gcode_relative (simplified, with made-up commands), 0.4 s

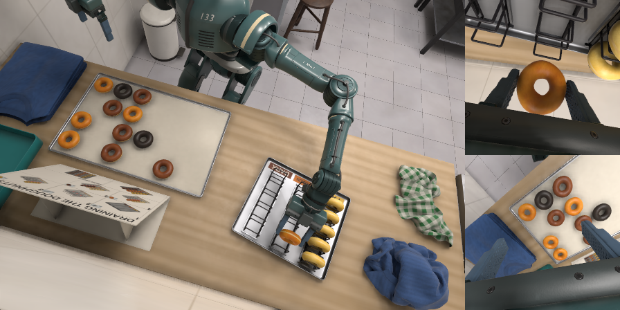R 377 -176 1107, 0 0 -100, 0 100 0, 110. L 455 686 904, 67 12 -73, -17 98 0, 67. Base. Camera 701 555 1738, -37 -19 -91, -62 78 9

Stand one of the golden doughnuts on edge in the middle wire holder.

T2 G91 G1 X-1.2 Y4.0 Z-11.0 A-0.5 B-0.1 C0.8 S66.4
